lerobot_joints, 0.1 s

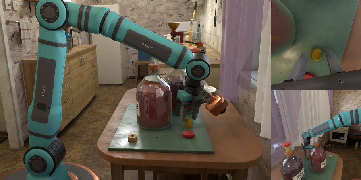R joints -12 7 110 14 71 59, 640 173 55, -16 20 -97, 79 61 0, 42. Camera 762 -828 442, -31 91 -26, 95 32 -3
{"j1.pos": -11.7, "j2.pos": 6.5, "j3.pos": 109.7, "j4.pos": 14.2, "j5.pos": 70.9, "j6.pos": 58.8, "grip.pos": 38}

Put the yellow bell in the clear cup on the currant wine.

{"j1.pos": -11.7, "j2.pos": 6.6, "j3.pos": 109.9, "j4.pos": 14.2, "j5.pos": 70.5, "j6.pos": 58.8, "grip.pos": 38}
